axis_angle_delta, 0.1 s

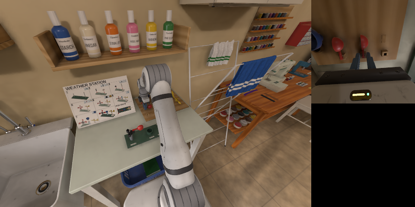R 671 -45 38, 0 0 -100, -100 -6 0, 20. Base. Camera 3 120 660, 71 -27 -65, -36 -93 0

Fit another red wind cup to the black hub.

gripper: 0.0
base: 0.0 0.0 0.0
